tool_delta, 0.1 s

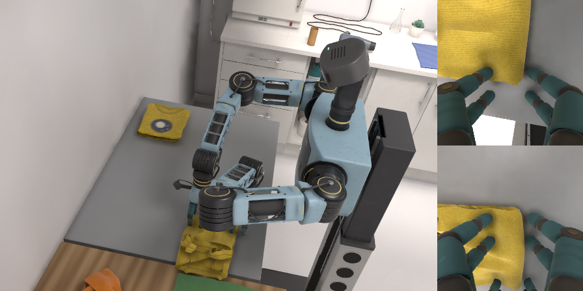R 41 1130 970, -3 98 -18, 17 19 97, 43, tips 18 -30 131, 19 29 131, -19 29 131, -19 -30 131. L 177 1130 950, -4 98 -19, 17 19 97, 43, tips 19 29 131, 19 -30 131, -19 -29 131, -19 29 131. Base. Camera 1152, 6 64 76, 100 -10 0

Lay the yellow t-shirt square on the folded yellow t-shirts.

R500500502500500500496t500503499i500496499m500496499r500505499 L500500503500500500496t500497499i500504499m500504499r500496499 B500500500
